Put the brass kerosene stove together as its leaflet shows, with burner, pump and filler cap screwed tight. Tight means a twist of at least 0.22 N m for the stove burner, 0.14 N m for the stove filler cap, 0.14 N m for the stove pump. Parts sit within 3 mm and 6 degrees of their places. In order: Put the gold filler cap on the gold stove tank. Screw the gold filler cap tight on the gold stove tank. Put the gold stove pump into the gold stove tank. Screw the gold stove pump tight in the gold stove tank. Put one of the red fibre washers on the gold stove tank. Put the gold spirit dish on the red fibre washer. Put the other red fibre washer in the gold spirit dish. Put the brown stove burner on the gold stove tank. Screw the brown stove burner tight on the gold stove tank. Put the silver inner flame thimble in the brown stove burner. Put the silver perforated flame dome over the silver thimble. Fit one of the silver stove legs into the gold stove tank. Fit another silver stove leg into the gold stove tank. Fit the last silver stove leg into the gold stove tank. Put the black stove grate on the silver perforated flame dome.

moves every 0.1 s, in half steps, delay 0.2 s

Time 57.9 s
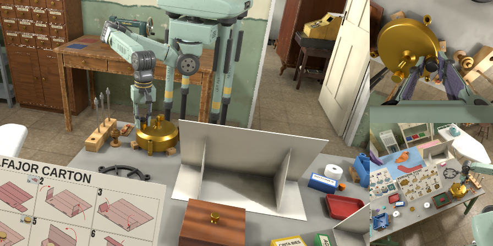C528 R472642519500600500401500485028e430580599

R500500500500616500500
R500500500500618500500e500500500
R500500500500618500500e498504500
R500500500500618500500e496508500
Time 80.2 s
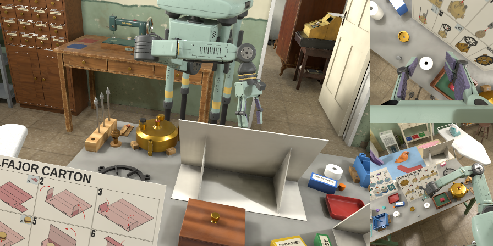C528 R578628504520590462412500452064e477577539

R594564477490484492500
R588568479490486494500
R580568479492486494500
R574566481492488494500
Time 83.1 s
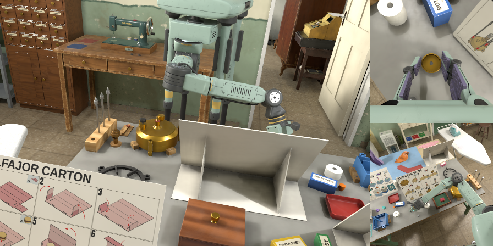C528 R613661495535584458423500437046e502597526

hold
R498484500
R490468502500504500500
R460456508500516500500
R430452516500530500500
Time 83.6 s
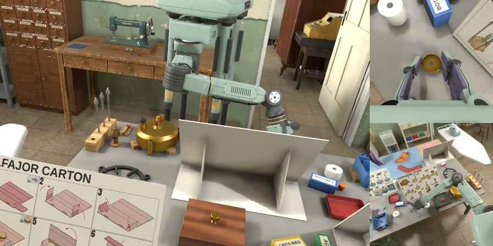C528 R613659495535584458423500437046e501596526

R410448521500540500500
R400444523500544500500
R398444523500546502500
R396446523500546502500
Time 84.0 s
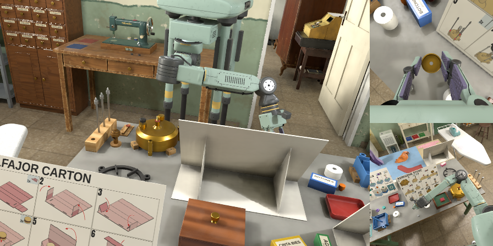C528 R598649498525584451411501455046e491587530

R394450525502548502500
R390454525502550502500e450466532
R388458525502554502500e452498522
R390466525500554502500e450502522
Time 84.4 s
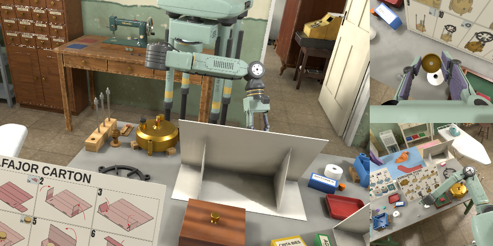C528 R577638503508584446401501486046e480579537

R388470525500556502500e454490528
R386470527500556502500
R384470529502556502500e452462548
R386474527502556502500e450456554
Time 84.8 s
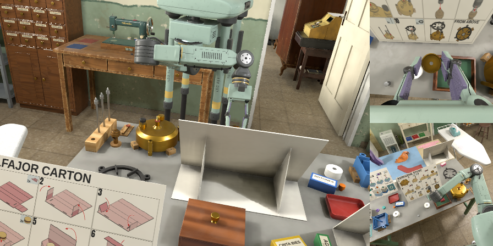C528 R554631508488584447403501523046e469578543

R384474529502556500500e450468556
R386478529500556500500e448482554
R384484529500554502500e448490556
R384490529502550502500
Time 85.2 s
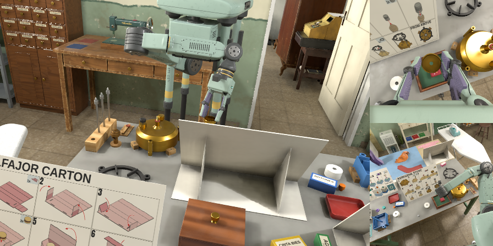C528 R530625513469584456419501558046e458572554

R384496529502548502500
R382502529500546500500
R388508529500542500500
R400510525500536500500
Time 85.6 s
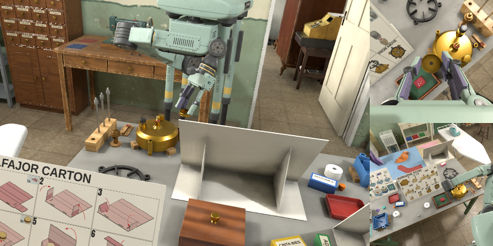C528 R507623519455584469444500583046e446571568

R424508519502530502500e472496552
R450504512502520502500e486490536
R476502506
R492500502
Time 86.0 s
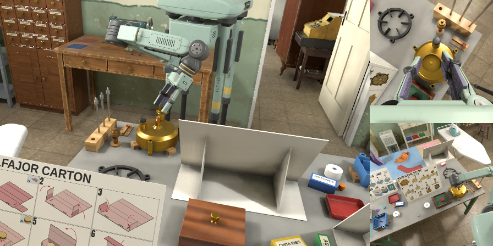C528 R488625523450584481464500593046e440572579

hold
R500500500
R500502500
R500512500
R500522500
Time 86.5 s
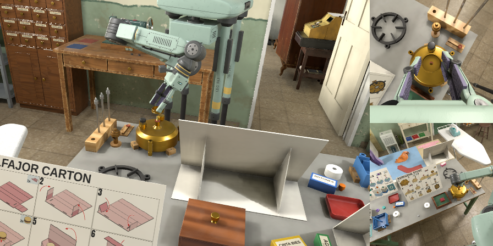C528 R486625524449584482466500594046e439572580

R500526500
R500522500
R500520500
R500522500
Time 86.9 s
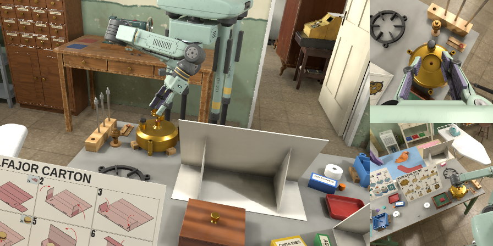C528 R486630524449584482467500594046e439573579

R500524500
R500522500
R500514500
hold
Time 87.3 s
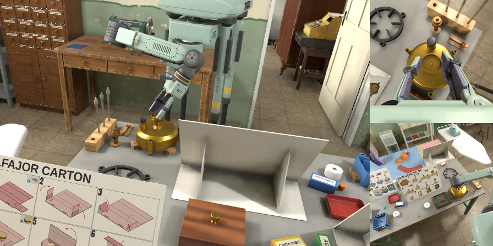C528 R486634524449584482467500594046e439575578

hold
R500500500500500500511
hold
hold
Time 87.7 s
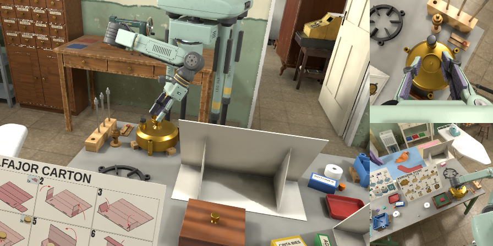C528 R486635524449584482466500594047e439575578

hold
R500496500
R500484500
R498470502500498498475
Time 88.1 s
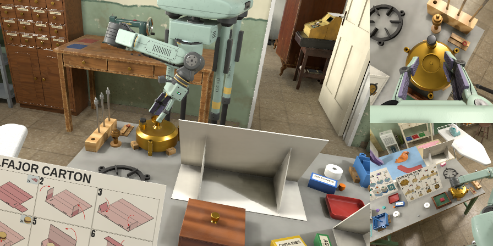C528 R486635524449584482466500594057e439575578

R480464514502488494500
R456468532504476488500
R430482550510460480500e439546654
R414496561514450476500e445558692
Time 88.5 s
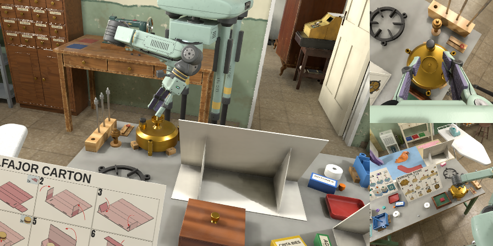C528 R481628528456587478456500590038e434576588

R412514563518444474500e469560694
R422530561522440476500e489570656
R432548552526438478500
R442564544528438480500
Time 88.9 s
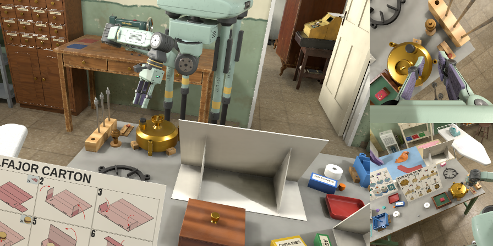C528 R465631539479595477428500569032e426589625

R452576536530440484500
R464578528530444488500e498536512
R476564520524456494500e500498504
R484542514516470498500e500488500
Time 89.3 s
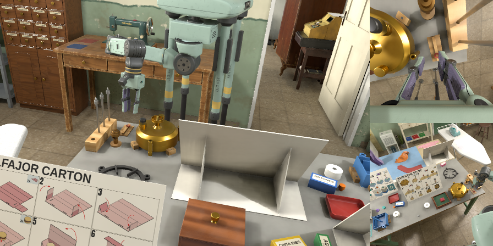C528 R455645547498600493406501533032e426603634

R492522508508484500500e500492500
hold
hold
hold
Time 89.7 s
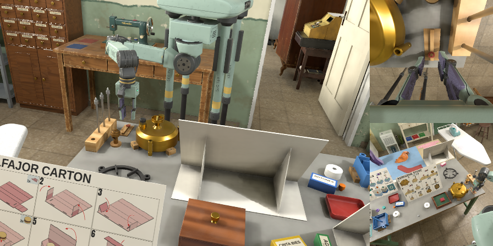C528 R453651549500600500402500519032e426601634

hold
hold
R500512500
R500524500
R500538500
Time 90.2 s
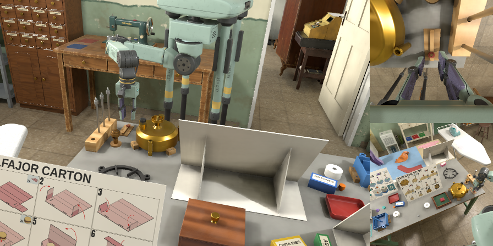C528 R453652548500600500402500520032e426602634

R500540500
R500534500
R500520500
hold
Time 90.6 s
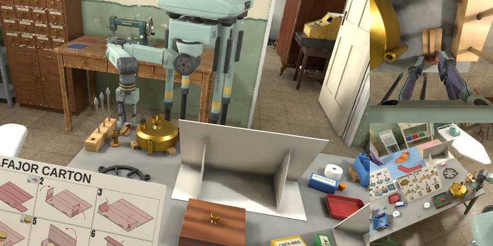C528 R453659548500600500402500520032e425605634

R500502500
hold
R500500500500500500477
hold
hold
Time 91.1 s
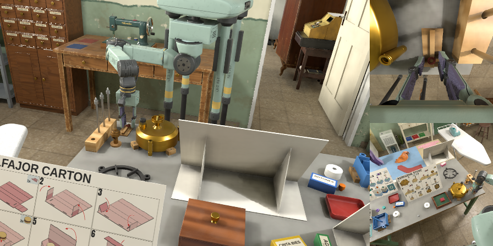C528 R453661548500600500402500520032e426606635

hold
hold
hold
hold
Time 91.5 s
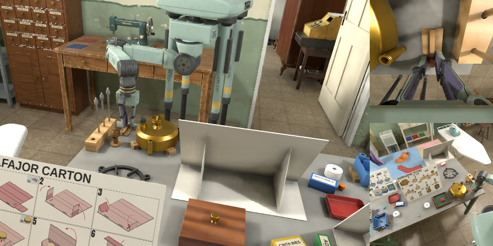C528 R453661548500600500402500520018e426606635

hold
hold
hold
R500486500
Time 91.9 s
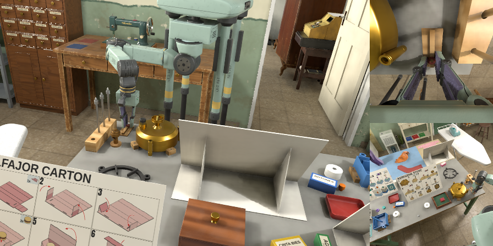C528 R453661548500600500402500520018e426606635

R500468500
R502442498
R510424492
R528418478
R550424462
